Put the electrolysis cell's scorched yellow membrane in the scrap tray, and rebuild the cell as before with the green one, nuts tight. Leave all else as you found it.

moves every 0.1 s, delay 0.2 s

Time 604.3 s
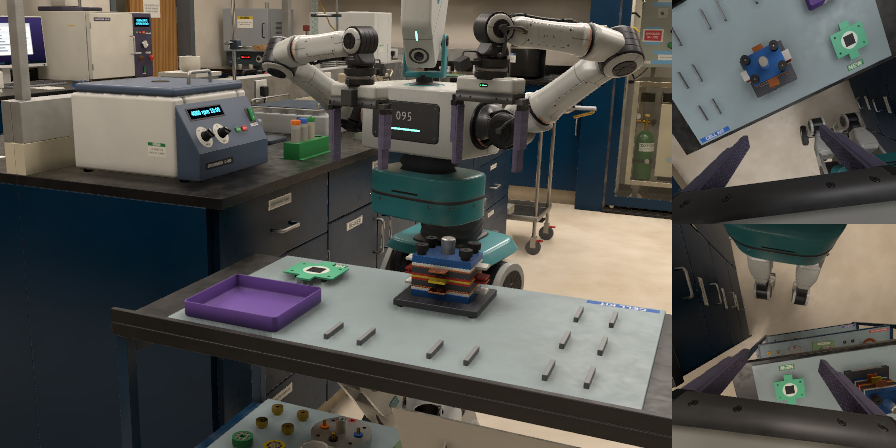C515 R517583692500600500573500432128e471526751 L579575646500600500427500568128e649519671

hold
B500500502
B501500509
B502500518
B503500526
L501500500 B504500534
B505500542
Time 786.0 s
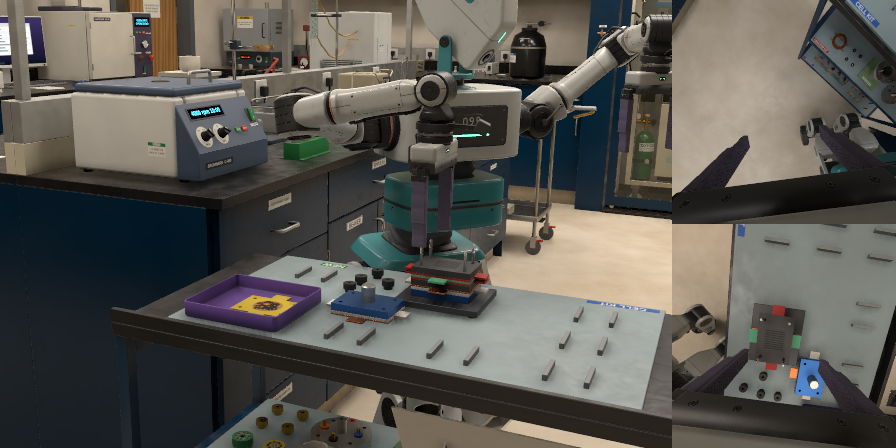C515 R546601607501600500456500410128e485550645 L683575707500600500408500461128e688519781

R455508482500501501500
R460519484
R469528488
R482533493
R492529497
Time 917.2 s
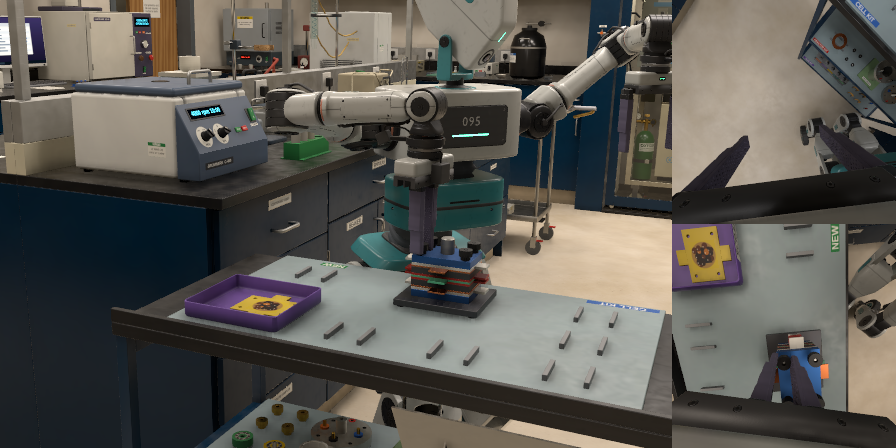C515 R544609609500600500564500577023e480548648 L683575707500600500408500461128e688519781

R500500500500556500500
R500500500500557500500
R500500500500557500500
R500500500500557500500e499495502
R500500500500557500500
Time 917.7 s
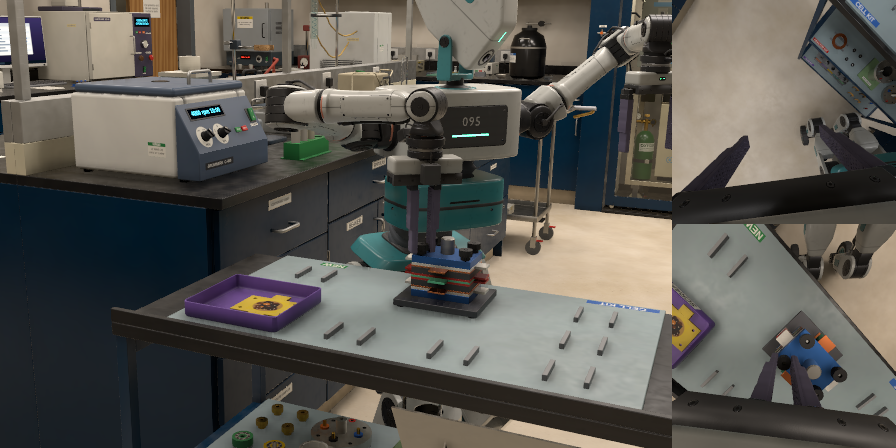C515 R544609609500600500600500510023e480547648 L683575707500600500408500461128e688519781

R500500500500557500500
R500500500500557500500e501495501
R500500500500557500500
R500500500500557500500
R500500500500557500500
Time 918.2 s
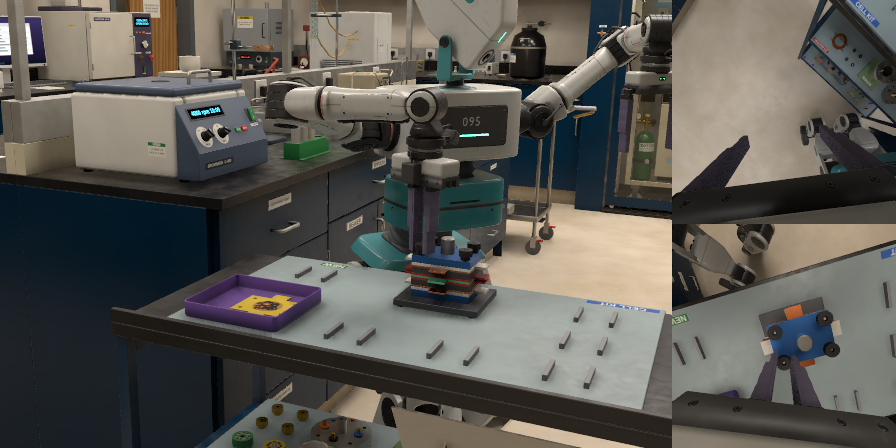C515 R544609609500600500556500417023e480544649 L683575707500600500408500461128e688519781

R500500500500557500500e500494502
R500500500500557500500
R500500500500557500500
R500500500500557500500
R500500500500557500500e500494502
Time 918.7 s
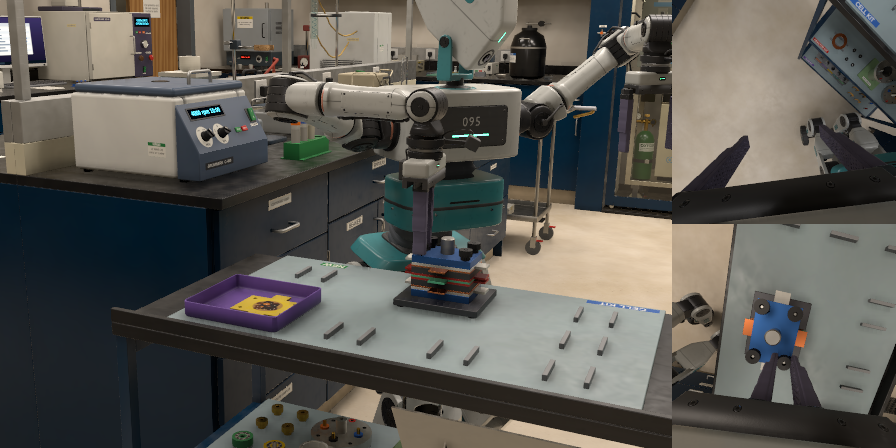C515 R544609609500600500453500412023e481542649 L683575707500600500408500461128e688519781

R500500500500556500500
R500500500500556500500
R500500500500557500500e501494502
R500500500500557500500
R500500500499557500500
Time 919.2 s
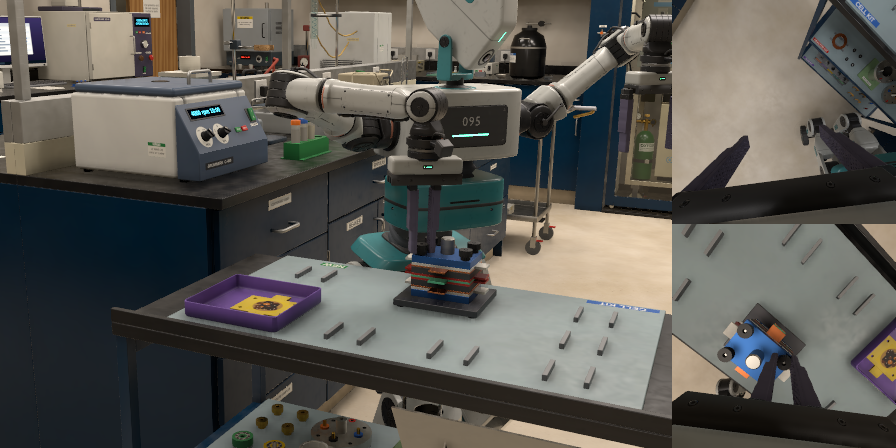C515 R544609609500600500400500498023e481540650 L683575707500600500408500461128e688519781

R500500500499557500500
R500500500500557500500e502493502
R500500500500557499500
R500500500500555500500
R500500500500545500500
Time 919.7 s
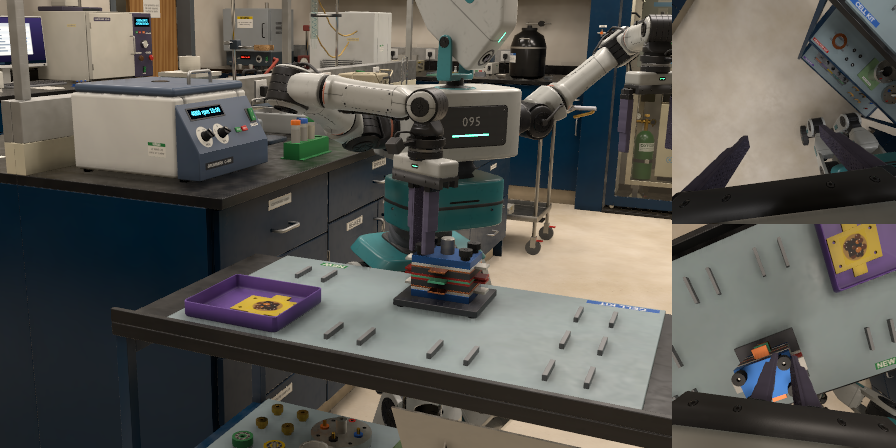C515 R544609609499600500451500587023e482537651 L683575707500600500408500461128e688519781

R500500500500534500500e501494502
R500500500500529500500
R501500500500526500511e505486504
R500500500500517500500e505485505
hold
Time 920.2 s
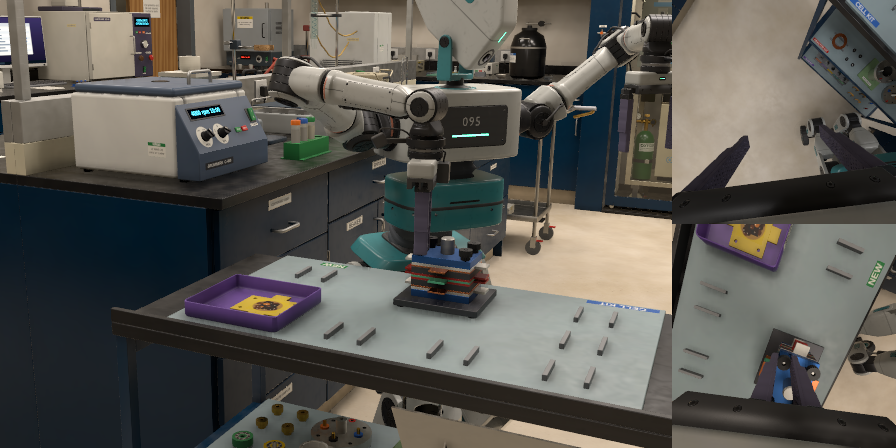C515 R544609609500600500528500596023e482534652 L683575707500600500408500461128e688519781

hold
hold
hold
R500500500500496500500
R500500500500476500500e496510497
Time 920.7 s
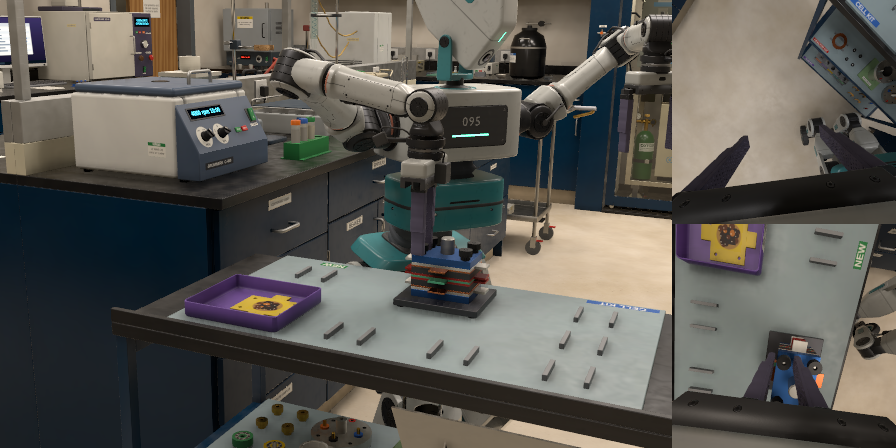C515 R544609609500600500542500591034e484530653 L683575707500600500408500461128e688519781

R500500500500455500500
R500501500500445500500
R500500500500443500500
R500500500500443500500
R500500500500444500500
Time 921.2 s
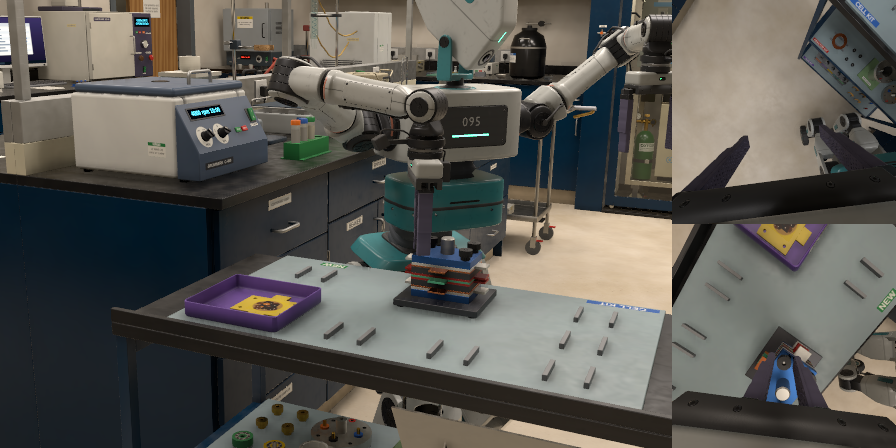C515 R544609609500600500487500599034e482535652 L683575707500600500408500461128e688519781

R500500499500444500500e499504499
R500500500500443500500
R500499500500443500500
R500500500500443500500
R500500500499443500500e499503499
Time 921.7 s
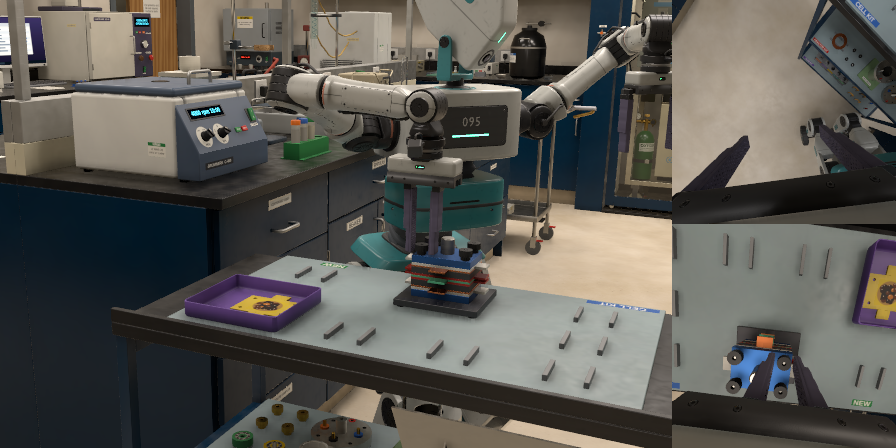C515 R544609609500600500407500536034e481538650 L683575707500600500408500461128e688519781

R500500500499443500500
R500500500500443500500
R500501500501444501500
R500500500500444500500e500503499
R500500500500443500500
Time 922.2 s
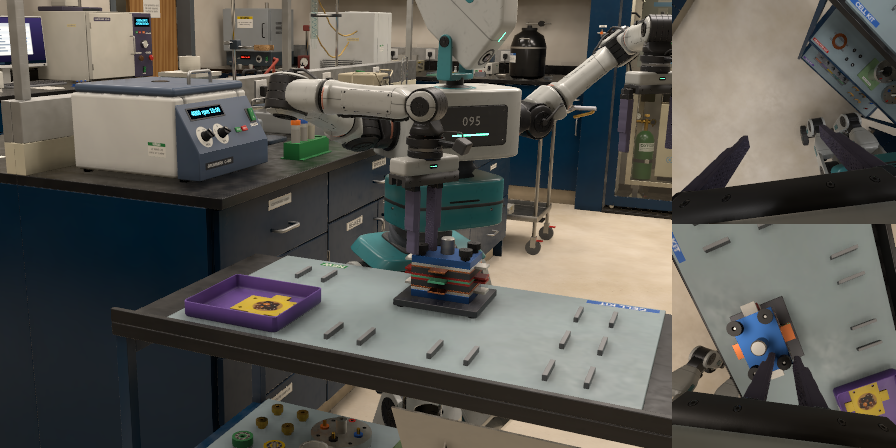C515 R544609609500600500424500434034e481541650 L683575707500600500408500461128e688519781

R500499500500443500500
R500500500500443500500e500503499
R500500500500443500500
R500500500500443500500
R500500500500444500500
